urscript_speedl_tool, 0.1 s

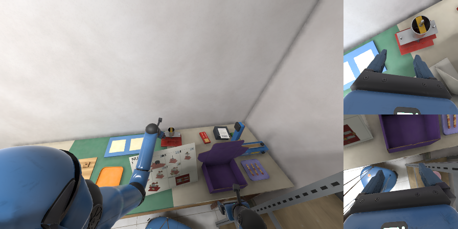R 294 726 124, 13 91 39, 98 -17 8, 94. L -93 713 549, 10 86 50, 87 17 -46, 73. Base. Camera 1764, 0 67 74, 100 0 0

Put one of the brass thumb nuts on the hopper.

speedl(in_tool([0.000, 0.000, 0.000, 0.00, 0.00, 0.00]), a=5) # right
rq_move(0) # right
speedl(in_tool([0.000, 0.000, 0.000, 0.00, 0.00, 0.00]), a=5) # left
rq_move(56) # left
set_base([-0.005, 0.010, 0.02])
